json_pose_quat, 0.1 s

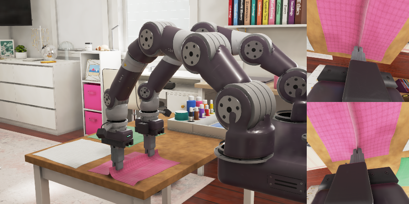R 526 -72 30, 0 0 -100, 100 -1 0, 2. L 530 94 31, 1 0 -100, -100 0 -1, 2. Base. Camera -263 958 465, 59 -79 -19, -80 -60 -2
{"right": {"position": [0.526, -0.072, 0.030], "rotation": [0.001, -0.710, -0.704, -0.002], "gripper": 0.002}, "left": {"position": [0.530, 0.094, 0.031], "rotation": [0.004, -0.707, 0.708, -0.007], "gripper": 0.002}, "base": [0.000, 0.000, 0.000]}

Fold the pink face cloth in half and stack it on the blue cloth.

{"right": {"position": [0.526, -0.072, 0.051], "rotation": [-0.003, -0.710, -0.704, -0.003], "gripper": 0.000}, "left": {"position": [0.529, 0.093, 0.053], "rotation": [0.005, -0.707, 0.708, -0.008], "gripper": 0.000}}
